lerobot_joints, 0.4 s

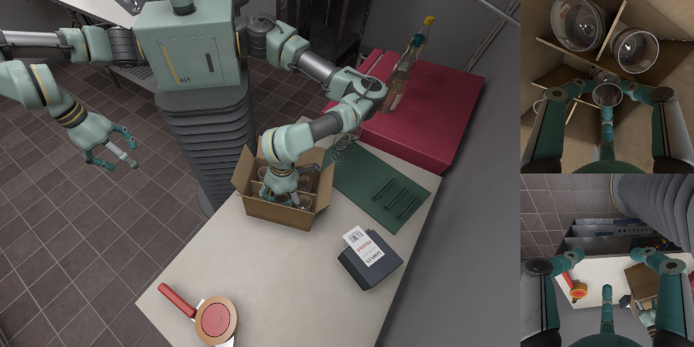R joints 129 50 -117 125 -87 81 113, 390 -185 260, 2 21 -98, -35 92 19, 75, tips 0 -45 146, 40 23 146, -39 23 146. L joints 78 47 -77 110 -137 119 61, 469 238 123, 0 0 -100, 77 64 0, 41, tips 0 29 146, 24 -13 147, -25 -14 146. Torso joints 406. Base. Camera 800 198 754, -55 -2 -83, 5 100 -6
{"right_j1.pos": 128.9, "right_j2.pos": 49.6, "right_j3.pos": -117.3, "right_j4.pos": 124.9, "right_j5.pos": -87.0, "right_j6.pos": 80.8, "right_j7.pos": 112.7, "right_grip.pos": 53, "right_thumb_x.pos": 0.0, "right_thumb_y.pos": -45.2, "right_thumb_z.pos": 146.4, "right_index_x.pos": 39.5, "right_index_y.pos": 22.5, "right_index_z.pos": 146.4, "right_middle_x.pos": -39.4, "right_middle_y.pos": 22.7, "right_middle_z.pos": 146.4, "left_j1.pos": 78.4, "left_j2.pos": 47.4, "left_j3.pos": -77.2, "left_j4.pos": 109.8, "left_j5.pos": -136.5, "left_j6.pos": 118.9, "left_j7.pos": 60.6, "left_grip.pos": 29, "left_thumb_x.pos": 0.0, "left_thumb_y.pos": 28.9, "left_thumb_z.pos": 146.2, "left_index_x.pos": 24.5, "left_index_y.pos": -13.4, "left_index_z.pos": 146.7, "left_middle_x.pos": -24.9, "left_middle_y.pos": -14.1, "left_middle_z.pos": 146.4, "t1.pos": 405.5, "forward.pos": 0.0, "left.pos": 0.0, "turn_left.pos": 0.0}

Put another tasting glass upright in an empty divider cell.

{"right_j1.pos": 128.9, "right_j2.pos": 49.6, "right_j3.pos": -117.3, "right_j4.pos": 124.8, "right_j5.pos": -87.0, "right_j6.pos": 80.8, "right_j7.pos": 112.6, "right_grip.pos": 53, "right_thumb_x.pos": 0.0, "right_thumb_y.pos": -45.2, "right_thumb_z.pos": 146.3, "right_index_x.pos": 39.7, "right_index_y.pos": 22.3, "right_index_z.pos": 146.3, "right_middle_x.pos": -39.8, "right_middle_y.pos": 22.4, "right_middle_z.pos": 146.3, "left_j1.pos": 78.2, "left_j2.pos": 47.3, "left_j3.pos": -77.3, "left_j4.pos": 109.6, "left_j5.pos": -136.6, "left_j6.pos": 118.7, "left_j7.pos": 60.6, "left_grip.pos": 18, "left_thumb_x.pos": 0.0, "left_thumb_y.pos": 27.2, "left_thumb_z.pos": 145.1, "left_index_x.pos": 21.1, "left_index_y.pos": -11.8, "left_index_z.pos": 145.7, "left_middle_x.pos": -22.2, "left_middle_y.pos": -12.8, "left_middle_z.pos": 146.0, "t1.pos": 405.5, "forward.pos": 0.0, "left.pos": 0.0, "turn_left.pos": 0.0}
